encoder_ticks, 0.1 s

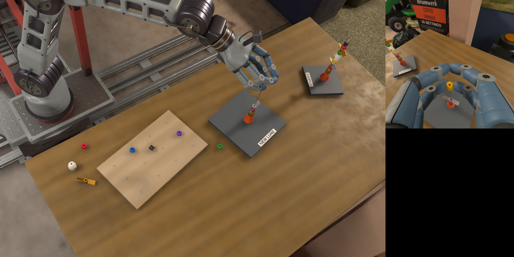R joints -37 11 77 0 34 90, 865 426 224, 67 51 -54, 60 -80 0, 0, tips 18 -6 146, 18 7 146, -18 13 147, -18 -14 147. Torso joints 70. Camera 1207 -160 1011, -35 37 -86, 58 81 11
1629,2178,2921,2051,2438,3070,0,18,-6,146,18,7,146,-18,13,147,-18,-14,147,70

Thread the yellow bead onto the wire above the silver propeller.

1630,2177,2926,2053,2434,3068,0,18,-4,145,18,4,144,-18,6,145,-18,-8,145,69
